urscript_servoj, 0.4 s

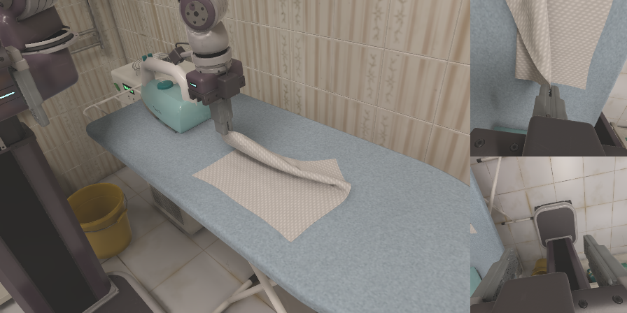R joints -37 23 -2 116 0 44 37, 347 26 1134, 0 0 -100, 0 -100 0, 94. L joints 33 28 29 107 -2 15 -32, 335 373 965, 0 1 -100, -2 -100 -1, 2. Torso joints 822. Camera 830 1 1336, -64 50 -59, 68 73 -11
servoj([-0.6392, 0.3973, -0.0419, 2.0271, -0.0021, 0.7606, 0.6405]) # right
rq_move(0) # right
servoj([0.5772, 0.4955, 0.5124, 1.8745, -0.0361, 0.2532, -0.5600]) # left
rq_move(250) # left
set_torso([0.822])

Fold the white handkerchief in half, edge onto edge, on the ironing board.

servoj([-0.6391, 0.3963, -0.0415, 2.0285, -0.0013, 0.7591, 0.6401]) # right
servoj([0.5207, 0.5319, 0.5574, 1.8787, -0.0202, 0.1684, -0.5188]) # left
rq_move(242) # left
